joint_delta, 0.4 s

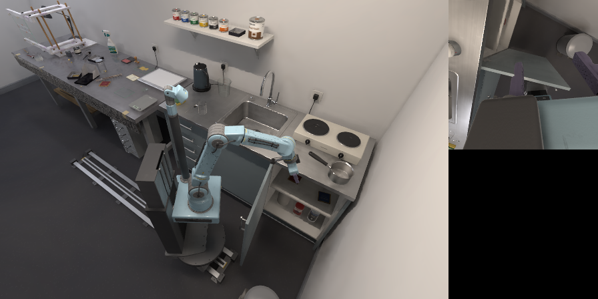R joints -9 13 -8 94 -13 58 -18, 587 17 603, 40 1 -91, 3 -100 0, 72. Torso joints 459. Base. Camera 247 -761 1558, -3 69 -72, 100 4 -1

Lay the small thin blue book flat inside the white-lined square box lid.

R499500500500499500501500 B484510516
